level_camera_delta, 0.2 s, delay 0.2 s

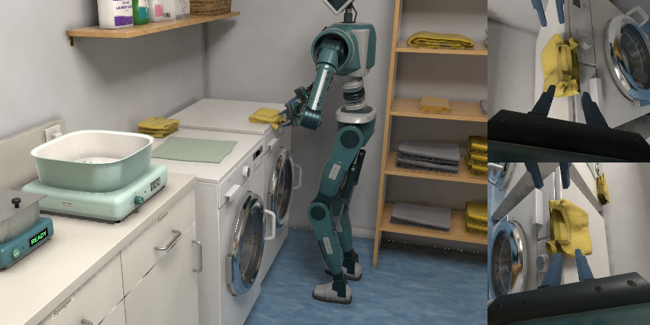R 234 648 2768, -83 51 -22, -52 -85 1, 25. L 197 672 2615, -55 46 70, 30 89 -35, 50. Base. Camera 703, 0 32 95, 100 0 0

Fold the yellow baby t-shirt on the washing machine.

R494480503484527488500 L500508503506503506508 B500500500
